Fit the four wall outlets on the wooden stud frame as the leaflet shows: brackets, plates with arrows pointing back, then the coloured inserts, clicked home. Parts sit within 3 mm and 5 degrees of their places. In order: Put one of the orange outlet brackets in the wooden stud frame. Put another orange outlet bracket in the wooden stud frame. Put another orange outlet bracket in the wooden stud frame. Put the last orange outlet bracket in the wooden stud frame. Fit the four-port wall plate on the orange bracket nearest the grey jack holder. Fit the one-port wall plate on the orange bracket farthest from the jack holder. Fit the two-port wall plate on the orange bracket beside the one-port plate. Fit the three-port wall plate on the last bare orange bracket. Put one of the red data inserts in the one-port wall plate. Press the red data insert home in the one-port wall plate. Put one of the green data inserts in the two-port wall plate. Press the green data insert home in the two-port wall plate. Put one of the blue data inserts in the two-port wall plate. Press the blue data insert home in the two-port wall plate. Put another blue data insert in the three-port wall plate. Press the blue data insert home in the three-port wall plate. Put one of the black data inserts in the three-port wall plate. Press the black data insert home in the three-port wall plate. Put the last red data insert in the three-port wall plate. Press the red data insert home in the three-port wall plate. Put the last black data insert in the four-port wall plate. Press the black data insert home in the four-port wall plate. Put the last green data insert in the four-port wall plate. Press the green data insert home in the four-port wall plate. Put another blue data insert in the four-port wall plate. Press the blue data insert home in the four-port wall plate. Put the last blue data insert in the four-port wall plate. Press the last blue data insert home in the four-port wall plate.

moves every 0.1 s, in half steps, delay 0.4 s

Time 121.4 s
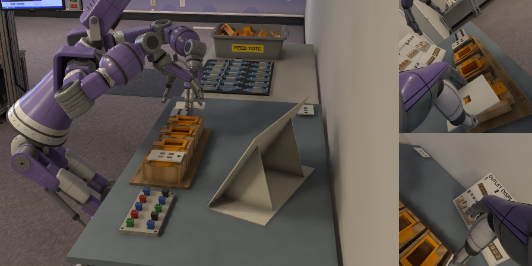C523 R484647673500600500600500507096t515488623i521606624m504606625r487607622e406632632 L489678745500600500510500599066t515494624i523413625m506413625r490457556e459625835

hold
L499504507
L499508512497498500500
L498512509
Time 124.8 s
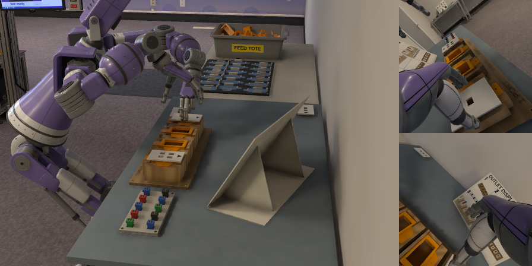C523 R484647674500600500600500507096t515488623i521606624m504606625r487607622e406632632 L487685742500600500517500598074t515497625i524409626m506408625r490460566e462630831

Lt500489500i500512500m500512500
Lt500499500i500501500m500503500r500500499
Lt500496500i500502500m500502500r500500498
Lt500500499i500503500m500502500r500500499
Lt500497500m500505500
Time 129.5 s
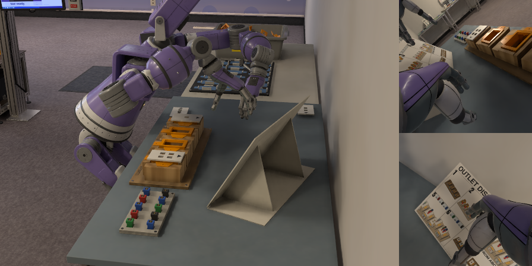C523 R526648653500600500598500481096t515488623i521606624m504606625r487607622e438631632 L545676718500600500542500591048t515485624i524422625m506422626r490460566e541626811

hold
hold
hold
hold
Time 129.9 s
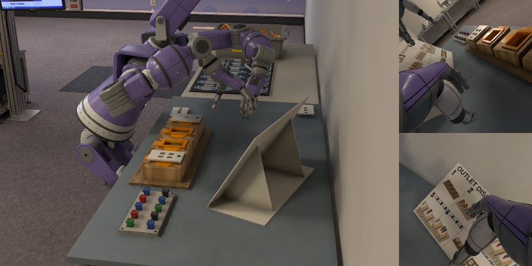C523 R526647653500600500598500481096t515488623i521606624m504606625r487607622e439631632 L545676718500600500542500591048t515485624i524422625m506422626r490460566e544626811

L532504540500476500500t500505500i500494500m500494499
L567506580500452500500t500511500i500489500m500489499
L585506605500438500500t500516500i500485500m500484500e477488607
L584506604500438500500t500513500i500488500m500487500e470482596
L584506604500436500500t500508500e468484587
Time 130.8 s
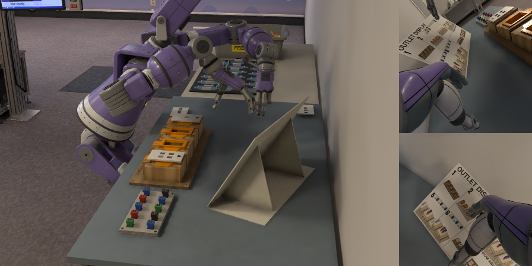C523 R526647653500600500598500481096t515488623i521606624m504606625r487607622e439631632 L561677736500600500505500600078t515499625i524407625m506406625r490460566e540624829

L582506600501440498500e477498536
L583506601500438500500e478496531
L582508600500438500500
L582508600503438500500
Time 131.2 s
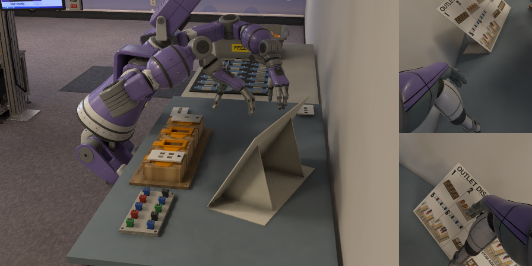C523 R526647653500600500598500481096t515488623i521606624m504606625r487607622e439631632 L578679757500600500462500592084t515503625i524404625m506403625r490460566e533622843

L583508601503440500500
L583508601501440498500e504498495
L580512599501440498500
L565524579501450498500
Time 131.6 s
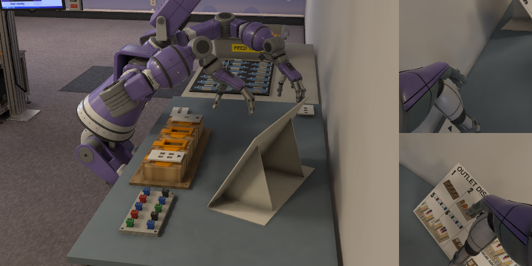C523 R526647653500600500598500481096t515488623i521606624m504606625r487607622e439631632 L595680778500600499426500567084t515503625i524404625m506403625r490460566e528621850

L545538553501466498500
L525532527503484500500
hold
hold
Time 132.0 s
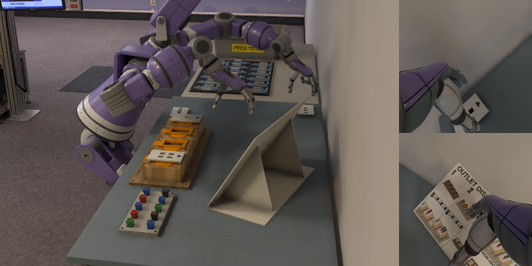C523 R526647653500600500598500481096t515488623i521606624m504606625r487607622e439631632 L612682798500600499405500530084t515503625i524404625m506403625r490460566e529621850

hold
hold
L499532502
L499562502
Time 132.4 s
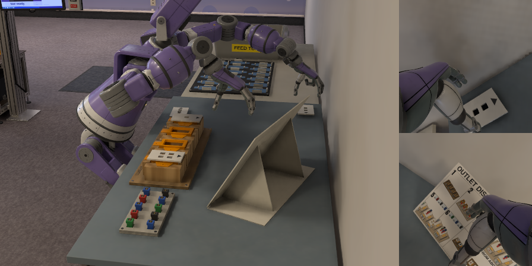C523 R526647653500600500598500481096t515488623i521606624m504606625r487607622e439631632 L618687806500600500401500515084t515503625i524404625m506403625r490460566e531624848

L498574503500498500500e507526495
L499566502e505520494
L500550500498500499500
L498536499
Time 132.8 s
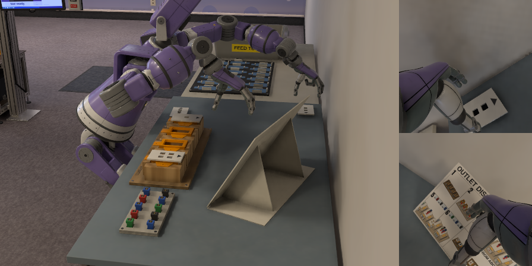C523 R526647653500600500598500481096t515488623i521606624m504606625r487607622e439631632 L618689806500600500401500516084t515503625i524404625m506403625r490460566e531625848

L500518500
hold
hold
Lt500498500i500503500m500503500
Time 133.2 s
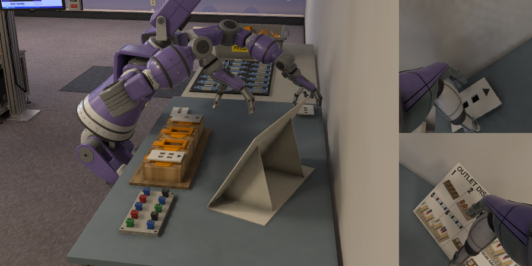C523 R526647653500600500598500481096t515488623i521606624m504606625r487607622e439631632 L617702806500600500401500515084t515503625i524404625m506403625r490460566e532630846

Lt500496500i500506500m500505500
Lt500496500m500505500
Lt500496500i500506500m500505500
Lt500496500i500506500m500505500
Lt500496500i500506500m500505500
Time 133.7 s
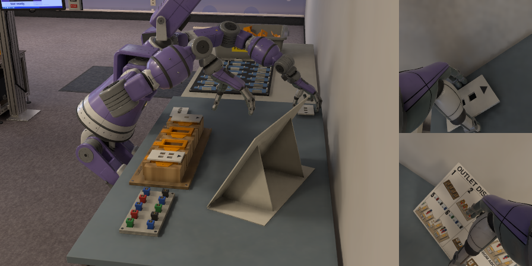C523 R526647653500600500598500481096t515488623i521606624m504606625r487607622e439631632 L617705806500600500401500515083t515502625i524404625m506404625r490460566e532631846

Lt500496500i500506500m500505500
Lt500501500i500501500m500505500
Lm501500500
Lt500494500i500502500m500501500r500500499
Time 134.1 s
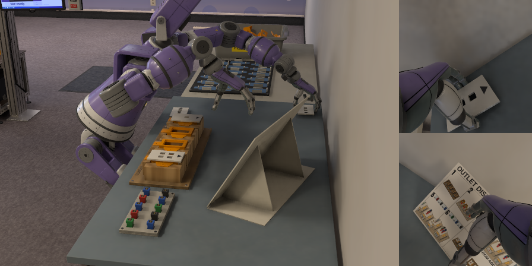C523 R526647653500600500598500481096t515488623i521606624m504606625r487607622e439631632 L617705806500600500401500515071t515497625i524412625m506411625r490460566e532631846

Lt500488500i500505500m500502500r500500497
Lt500490500m500504499
L500498500i499506500m500506499r500500497
L500488500r500500497
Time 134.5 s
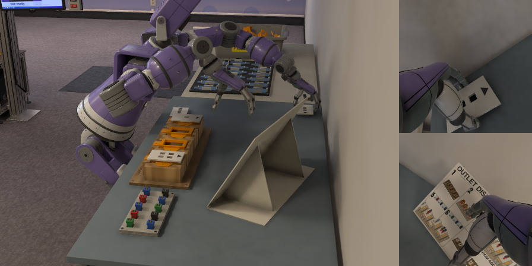C523 R526647653500600500598500481096t515488623i521606624m504606625r487607622e439631632 L617705806500600500401500515068t515498624i524414625m506415625r490460566e532631846

L500474500t501491500m500505500r500500497
L500456500r500500497
L500444500
L500460500r500499497
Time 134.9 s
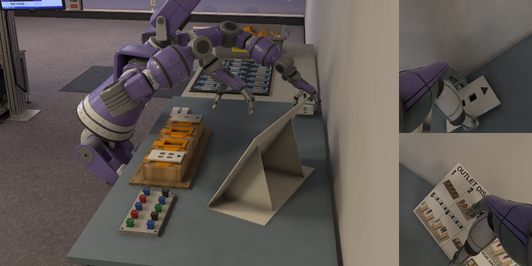C523 R526647653500600500598500481096t515488623i521606624m504606625r487607622e439631632 L617705806500600500401500515066t515496624i524415625m506414625r490460563e532631846

hold
L500500500
Li500505500r500499498
L500492500
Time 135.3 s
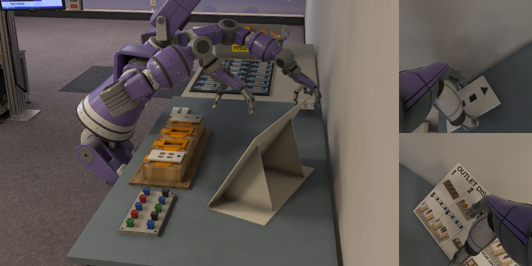C523 R526647653500600500598500481096t515488623i521606624m504606625r487607622e439631632 L617697806501600500401501515066t515496624i524415625m506415625r490460560e531628848

L500460500e494478501
L500432500e493464502
L498442499e493472502
Le496488502
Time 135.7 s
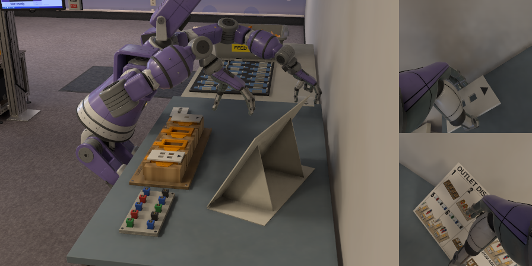C523 R526647653500600500598500481096t515488623i521606624m504606625r487607622e439631632 L617695806500600500401500515066t515496624i524415625m506415625r490458556e531627848

hold
hold
hold
B497498501
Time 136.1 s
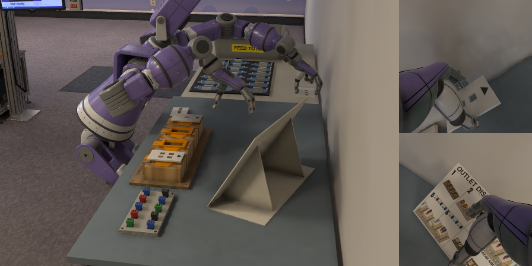C523 R526647653500600500598500481096t515488623i521606624m504606625r487607622e439631632 L617685806500600500401501515066t515496624i524415625m506415625r490458556e530622848

B492493504
B487488507
B482483509
B477479511
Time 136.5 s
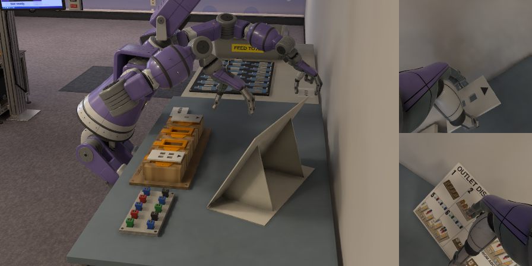C523 R526647653500600500598500481096t515488623i521606624m504606625r487607622e439631632 L617685806500600500401500515066t515496624i524415625m506415625r490458556e530622848

B472475513
B468471516
B464468518
L500498500 B461465520
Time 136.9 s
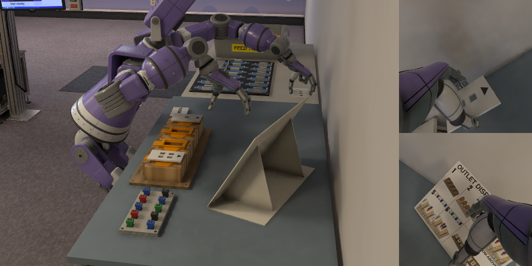C523 R522647650500600500599500483096t515488623i521606624m504606625r487607622e436631629 L610685805500600500401500513066t515496624i524415625m506415625r490458556e523622847

B459463520
B458461521
B455459522
B455459522
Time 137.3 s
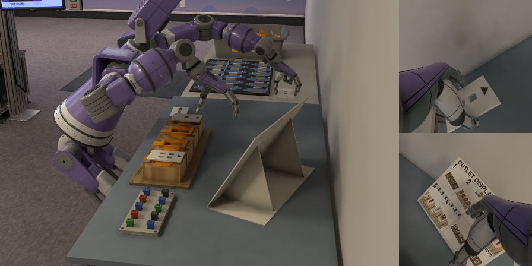C523 R511647645500600500599500488096t515488623i521606624m504606625r487607622e427631620 L592685804500600500400500509066t515496624i524415625m506415625r490458556e505622841

B455459522
B456459522
B459462521
B462464519
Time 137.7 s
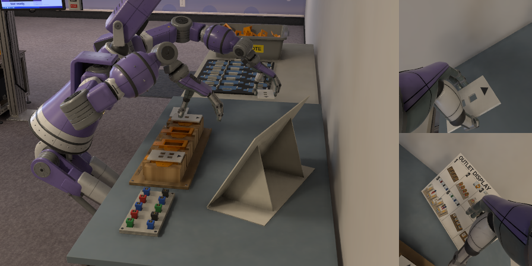C523 R498647637500600500600500494096t515488623i521606624m504606625r487607622e415631607 L569685801500600500400500503066t515496624i524415625m506415625r490458556e480622833

B463466519
B467470516
B471474514
B475478512
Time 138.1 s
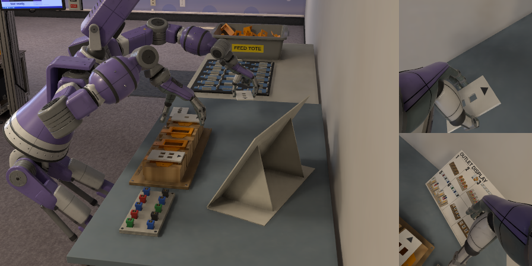C523 R485647628500600500600500500096t515488623i521606624m504606625r487607622e404631593 L546685796500600500400500496066t515496624i524415625m506415625r490458556e455622822

B480482511
B485486508
B490491505
hold
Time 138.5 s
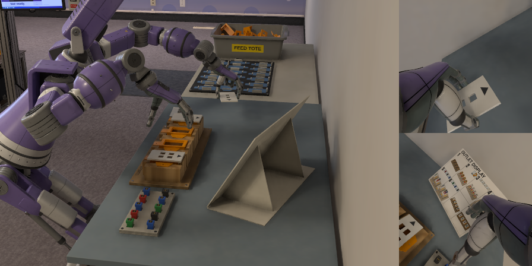C523 R476647621500600500600500504096t515488623i521606624m504606625r487607622e396631582 L529685791500600500400500492066t515496624i524415625m506415625r490458556e436622813

hold
hold
hold
hold
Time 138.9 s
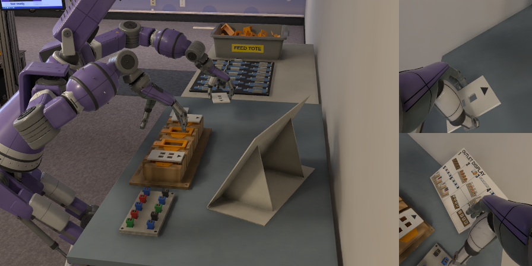C523 R472647617500600500600500506096t515488623i521606624m504606625r487607622e393631576 L522684789501600500401501490066t515496624i524415625m506415625r490458556e427622808

L493470489500494500500
L487446475500488500500
L472450442500474500500
L457480415502462501500
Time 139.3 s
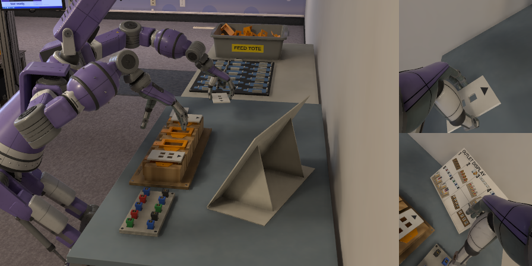C523 R473647618500600500600500506096t515488623i521606624m504606625r487607622e393631576 L522685789500600500401500490066t515496624i524415625m506415625r490458556e427622808

L451498403503454500500e522466469
L451502401503452500500e533464455
L449502399500452500500e542468444
L448500398500452500500e546474435
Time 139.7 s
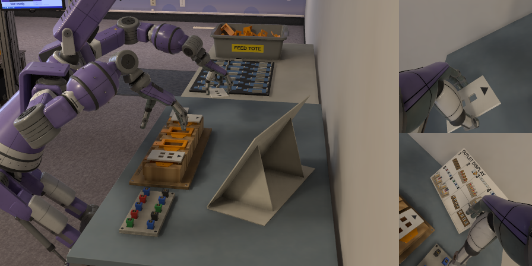C523 R472647618500600500600500506096t515488623i521606624m504606625r487607622e393631576 L518677781500600500403500477066t515496624i524415625m506415625r490458556e426618808

L448500398502452501500e550476423
L449502399502452501500e552484414
L449502399502452501500e550488407
L448504398500452503500e548496400
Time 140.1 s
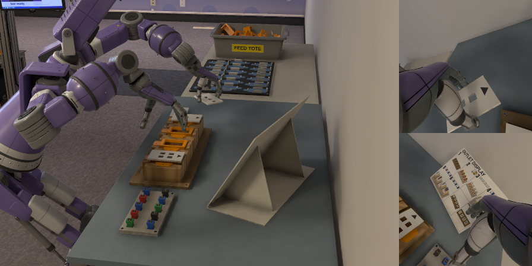C523 R472647618500600500600500506096t515488623i521606624m504606625r487607622e393631576 L508677761501600501416502446066t515496624i524415625m506415625r490458556e431611800

L447502395500452503500e543498394
L447502395502452501500e537504392
L448502398502452501500e530508391
L451504403502454501500
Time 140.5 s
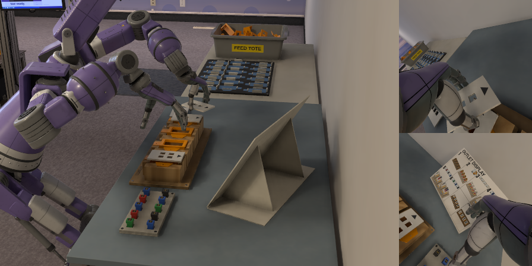C523 R472647618500600500600500506096t515488623i521606624m504606625r487607622e393631576 L497677741502600502438503421066t515496624i524415625m506415625r490458556e441608784

L461520424500464500500e515518416
L475540450500476500500e507510437
L490532480e502502466
L497512495
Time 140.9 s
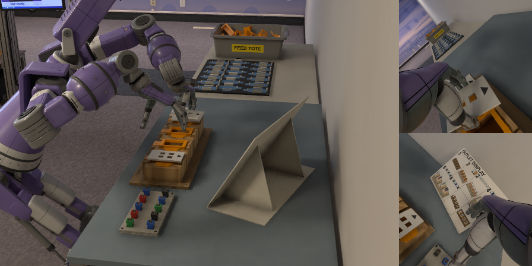C523 R472647618500600500600500506096t515488623i521606624m504606625r487607622e393631576 L487677721501600503468503405066t515496624i524415625m506415625r490458556e449608763

L499500502499500502500
hold
L500500500
L499502504499498502500
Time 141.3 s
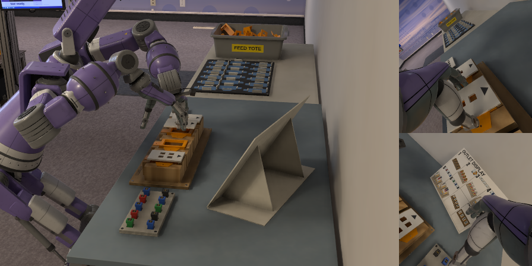C523 R472647618500600500600500506096t515488623i521606624m504606625r487607622e393631576 L482682712500600503483503402066t515496624i524415625m506415625r490458556e451610749

L497506510498496503500
L497510510
L499512504
L500516500
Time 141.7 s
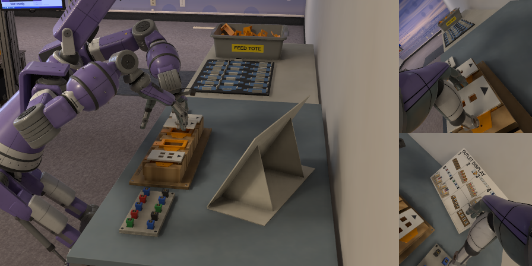C523 R472647618500600500600500506096t515488623i521606624m504606625r487607622e393631576 L482682712500600503483503402066t515496624i524415625m506415625r490458556e451610749

L500518500
L500518500
L500514500
L500510500
